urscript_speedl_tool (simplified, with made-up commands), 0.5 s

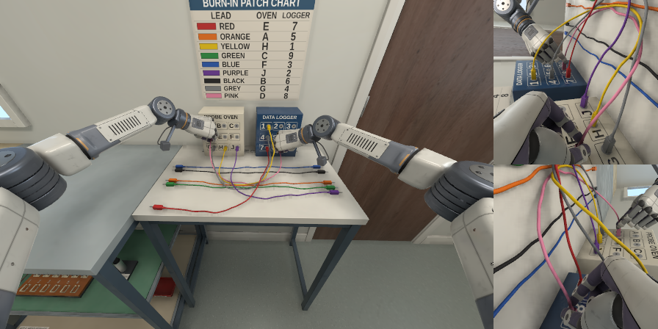R 140 348 614, -6 71 70, -100 0 -9, 0, tips 18 37 124, 17 55 125, 6 44 70, -10 41 62, -21 39 56. L -145 297 619, 8 71 70, -99 0 12, 0, tips 18 -36 124, 16 -54 125, 7 -44 68, -10 -42 60, -21 -40 54. Base. Head 0 34. Camera 400, 0 56 83, 100 0 0

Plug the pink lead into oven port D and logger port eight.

right: speedl(in_tool([0.000, 0.000, 0.000, 0.00, 0.00, 0.00]), a=5)
right: rq_move(235)
right: set_thumb([-0.001, -0.012, 0.001])
right: set_index([-0.002, 0.016, 0.001])
right: set_middle([0.000, 0.000, 0.006])
right: set_ring([0.000, -0.002, 0.006])
right: set_little([-0.001, 0.001, 0.005])
left: speedl(in_tool([0.000, 0.000, 0.000, 0.00, 0.00, 0.00]), a=5)
left: rq_move(234)
left: set_thumb([-0.001, 0.013, 0.001])
left: set_index([-0.002, -0.017, 0.001])
left: set_middle([0.000, 0.001, 0.008])
left: set_ring([0.000, 0.004, 0.012])
left: set_little([-0.001, 0.001, 0.008])
set_base([0.000, 0.000, 0.000])
set_head([0.00, 0.00])
